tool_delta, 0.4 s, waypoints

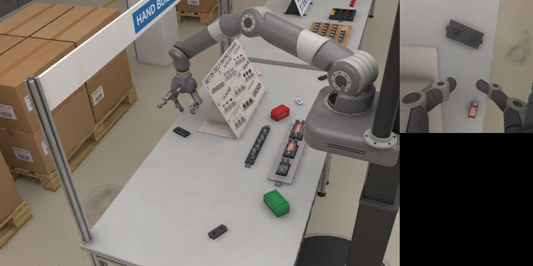R -138 1096 1631, 0 100 0, -91 0 40, 36, tips 0 -31 176, 30 122 159, 0 28 178, -30 125 156. Base. Camera 2028, -4 60 80, 100 7 0

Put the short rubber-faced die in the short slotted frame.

R500499500500500501501t500500500i500503497m500500500r500500500 B563496414
